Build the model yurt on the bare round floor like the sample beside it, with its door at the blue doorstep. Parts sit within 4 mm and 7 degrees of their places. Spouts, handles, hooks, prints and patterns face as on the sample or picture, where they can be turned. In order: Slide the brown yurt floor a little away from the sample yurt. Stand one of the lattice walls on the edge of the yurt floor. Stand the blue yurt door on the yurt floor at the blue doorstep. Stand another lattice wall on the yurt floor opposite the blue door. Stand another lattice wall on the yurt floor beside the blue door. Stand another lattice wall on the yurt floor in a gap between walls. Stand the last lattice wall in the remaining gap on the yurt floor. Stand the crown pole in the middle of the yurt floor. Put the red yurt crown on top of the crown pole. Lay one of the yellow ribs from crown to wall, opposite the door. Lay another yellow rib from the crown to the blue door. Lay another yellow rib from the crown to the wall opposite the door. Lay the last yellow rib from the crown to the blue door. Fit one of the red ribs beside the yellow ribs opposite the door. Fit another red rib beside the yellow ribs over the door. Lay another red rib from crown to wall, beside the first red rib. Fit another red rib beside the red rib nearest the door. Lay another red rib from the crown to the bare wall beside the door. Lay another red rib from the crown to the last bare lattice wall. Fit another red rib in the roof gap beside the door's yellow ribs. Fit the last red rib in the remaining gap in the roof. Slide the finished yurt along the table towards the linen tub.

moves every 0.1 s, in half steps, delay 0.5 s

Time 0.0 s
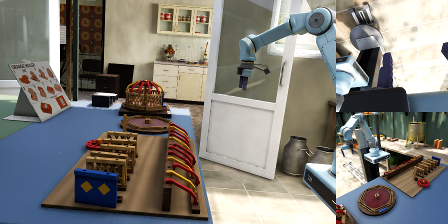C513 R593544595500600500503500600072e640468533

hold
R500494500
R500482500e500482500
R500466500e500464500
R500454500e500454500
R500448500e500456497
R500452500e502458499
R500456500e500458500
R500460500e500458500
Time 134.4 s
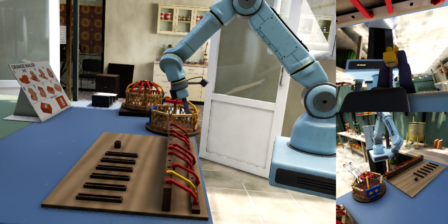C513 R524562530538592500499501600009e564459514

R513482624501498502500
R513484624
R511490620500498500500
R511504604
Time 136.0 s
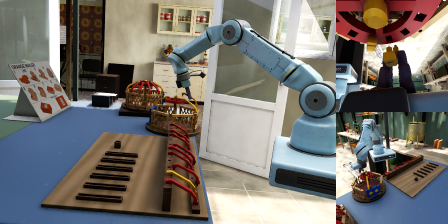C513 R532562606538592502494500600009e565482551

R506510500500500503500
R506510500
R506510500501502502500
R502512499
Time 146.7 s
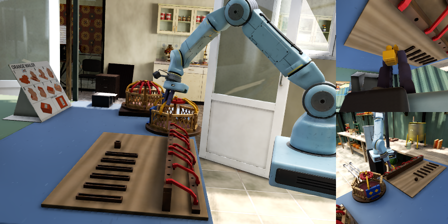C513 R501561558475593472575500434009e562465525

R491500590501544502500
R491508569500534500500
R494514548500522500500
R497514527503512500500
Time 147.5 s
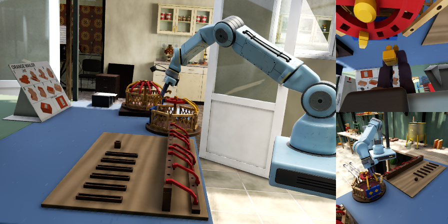C513 R496560604463593496510499400009e557482540

hold
hold
R497504500499502498500
R494508500
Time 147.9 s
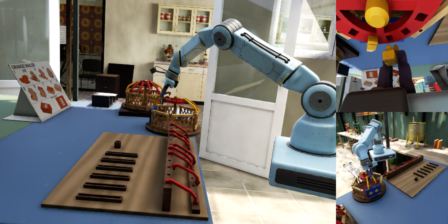C513 R496562606463593498506500400009e556485542

R493510498500500497500
R494510500500502497500
R494508500
R494508500499502498500
R494510500
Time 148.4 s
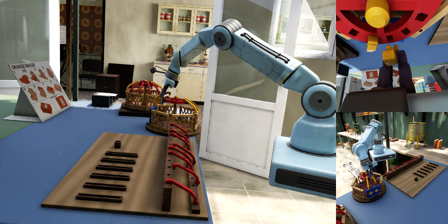C513 R496562606463593498506500400009e556485542

R497512500500500497500
R500512500
R501510502500500500500
R501512502
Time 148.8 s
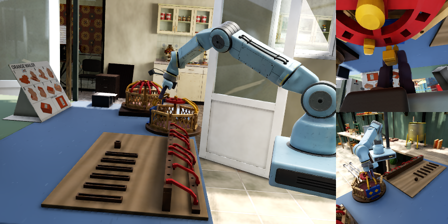C513 R495564606464593498505500400009e554487542

R500510500
hold
hold
hold
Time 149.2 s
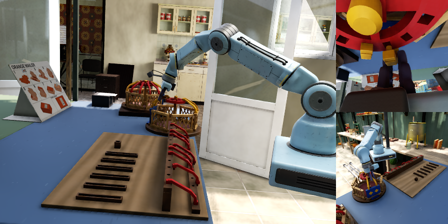C513 R494566605466594498504499400009e553490542

R500502500500500500510
R500502500500500500508
R500500500
hold
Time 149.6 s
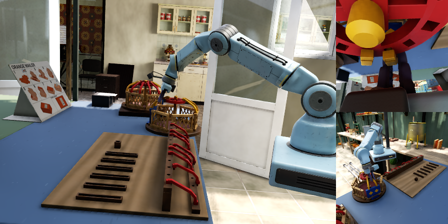C513 R494568606465594498504499400009e553490542

hold
hold
R500492503
R501482504
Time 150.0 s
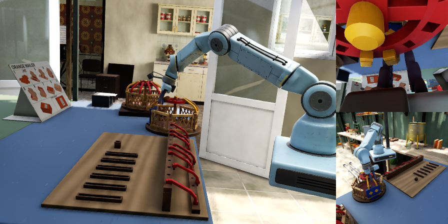C513 R494568606465594498504499400017e553490542

R501464504
R502450499500498500500
R504456486500482500500
R509474474500464500500
R514494464500450500500
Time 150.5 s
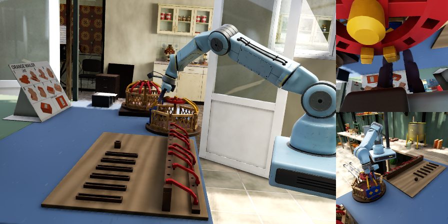C513 R494567606465594498504499400017e553490542

R517502456500440500500
R519506455500436500500
R520508456500434500500
R520510453500434500500
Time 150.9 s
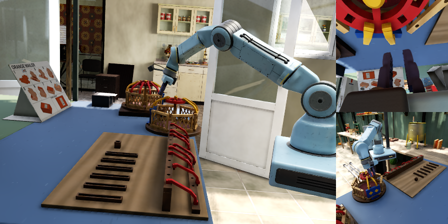C513 R495558603466594493517499402017e556485542

R519510455500436500500
R519510455499436498500
R522510455499436498503
R523510456500436500503
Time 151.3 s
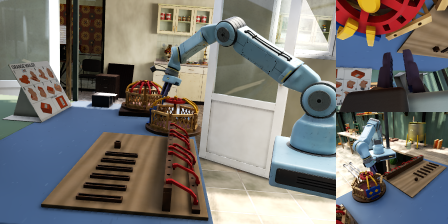C513 R498558595471594480555500417017e559482543

R523508456500434500500
R521510458499436498500
R520510459499436498500
R520508459500436500500
